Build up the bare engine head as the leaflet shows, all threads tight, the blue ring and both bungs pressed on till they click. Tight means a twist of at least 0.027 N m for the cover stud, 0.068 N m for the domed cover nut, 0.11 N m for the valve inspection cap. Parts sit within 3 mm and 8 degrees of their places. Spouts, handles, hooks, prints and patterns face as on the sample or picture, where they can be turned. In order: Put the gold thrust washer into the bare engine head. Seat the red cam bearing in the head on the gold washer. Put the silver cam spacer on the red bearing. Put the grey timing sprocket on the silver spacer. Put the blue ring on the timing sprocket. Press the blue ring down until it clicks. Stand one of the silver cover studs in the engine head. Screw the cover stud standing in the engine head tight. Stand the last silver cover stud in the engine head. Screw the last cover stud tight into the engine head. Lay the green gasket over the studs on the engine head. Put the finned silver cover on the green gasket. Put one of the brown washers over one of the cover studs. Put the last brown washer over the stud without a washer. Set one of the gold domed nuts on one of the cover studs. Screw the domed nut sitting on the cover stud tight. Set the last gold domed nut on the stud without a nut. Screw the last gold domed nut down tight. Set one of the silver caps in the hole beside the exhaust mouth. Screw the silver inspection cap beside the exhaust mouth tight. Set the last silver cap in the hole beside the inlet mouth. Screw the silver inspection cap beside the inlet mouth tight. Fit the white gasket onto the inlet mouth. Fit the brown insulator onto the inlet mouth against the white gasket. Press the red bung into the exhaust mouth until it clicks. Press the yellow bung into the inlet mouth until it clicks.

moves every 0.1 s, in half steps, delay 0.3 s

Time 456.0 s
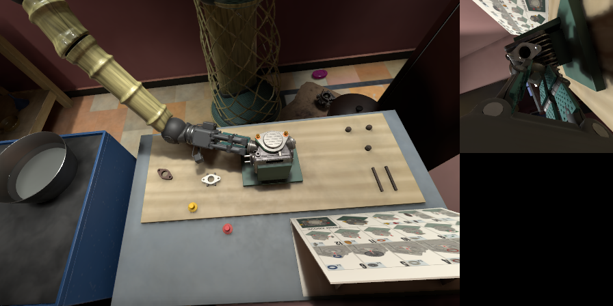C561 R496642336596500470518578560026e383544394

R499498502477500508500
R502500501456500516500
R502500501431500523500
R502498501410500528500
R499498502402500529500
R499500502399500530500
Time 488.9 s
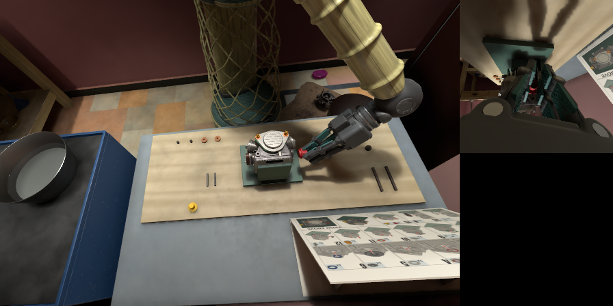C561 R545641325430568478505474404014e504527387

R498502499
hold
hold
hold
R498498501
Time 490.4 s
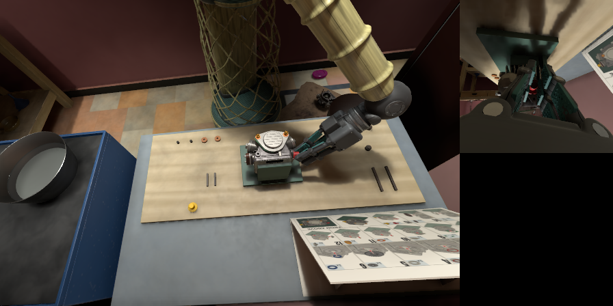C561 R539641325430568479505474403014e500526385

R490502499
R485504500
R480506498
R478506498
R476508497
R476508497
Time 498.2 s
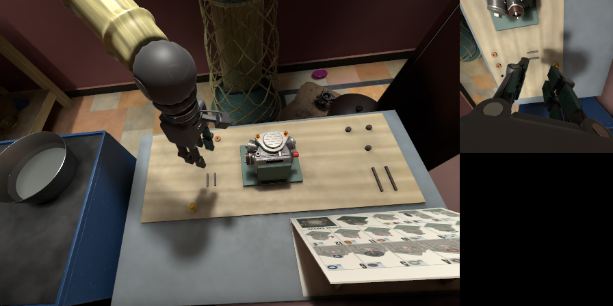C561 R471610314496600500458499409037e403509401

R489528486489558517500
R488528486489558517500
R489528486487558517500
R489530486483558516500
R489530488480556517500
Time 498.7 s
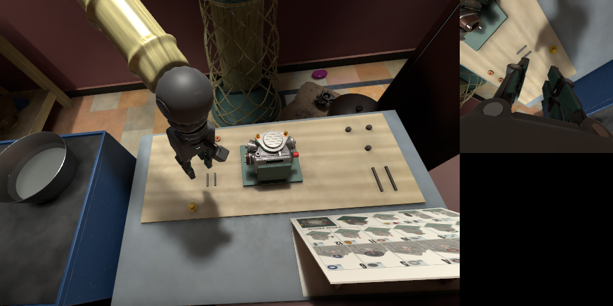C561 R467618310481598499419484444037e415508398

R489528486478556517500
R489526486478556517500
R489528486476554516500e559512491
R489528486475554515500
R490528485473554515500
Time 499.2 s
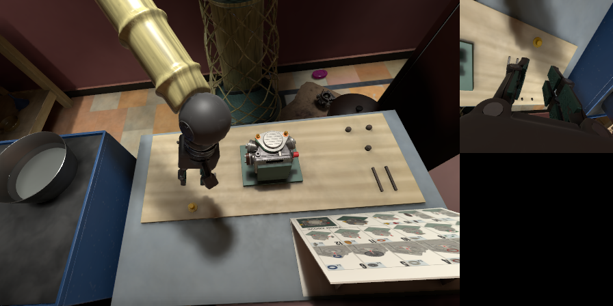C561 R464626307465594499406465497037e428511395

R489528486471552514500
R488528486470550516500
R488526486468550516500
R490528485466550515500
R488526484464548516500
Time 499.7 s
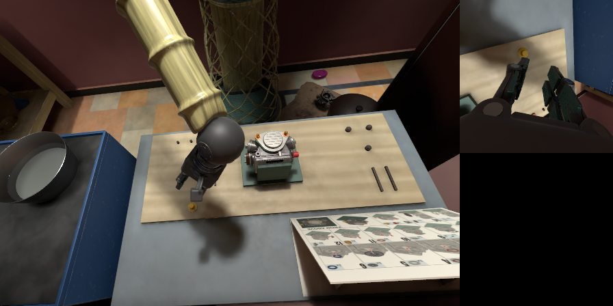C561 R461634303452587498424459551037e442516392

R486528485464548516500
R486524483462546514500
R486524485462542514500
R486522490464538514500
R489518495472528510500
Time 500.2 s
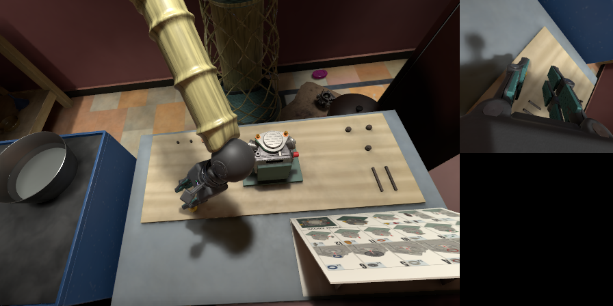C561 R457641298438578497463474589037e454526390

R493510496481518507500
R494502498
R500500500498502501500
hold
hold
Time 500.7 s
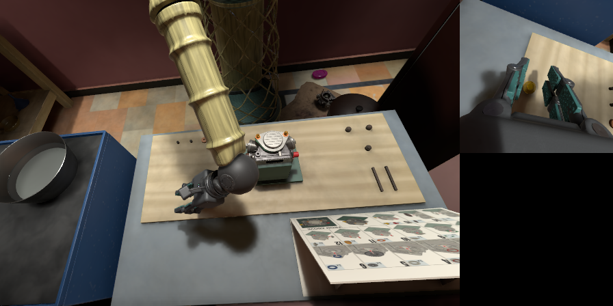C561 R454647295429571497494499600037e461536390

hold
hold
R499508502500500500486
R500516500
R500528500
R500532500
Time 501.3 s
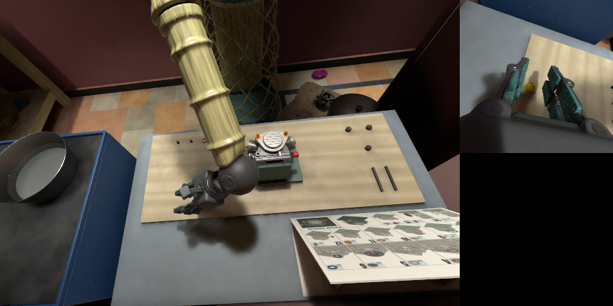C561 R454647295429570497495500600037e462536390

R500528500
R502520501
hold
R500502500
hold
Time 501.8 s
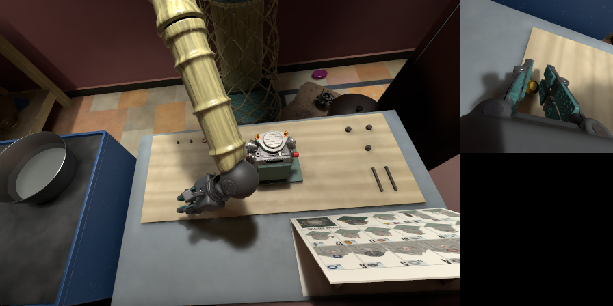C561 R454654295429570497495500600023e462542389

hold
R500502500500500500490
R500502500500500500490
R500502500500500500490
R500502500500500500494
hold
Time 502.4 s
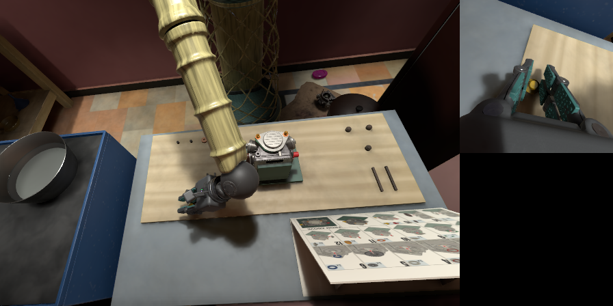C561 R454655295429570497495500600019e463543389

hold
R500500500
R500494500501500498500
R503488503500496492500
R512484508498488479500e470430502
R520484516496480465500e446402505
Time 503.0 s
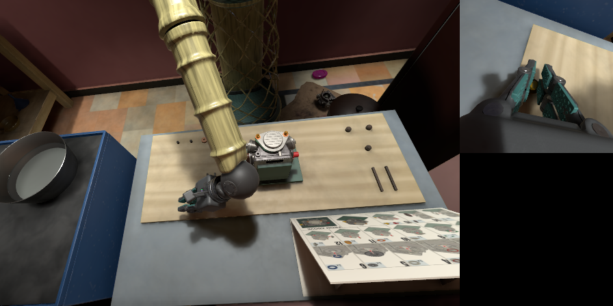C561 R454655295429570497495500600014e463543389

R527486523495474455500e418394509
R534490527493470446500e396402513
R536492527490470443500
R535490531488472442500
R535488531484474443500
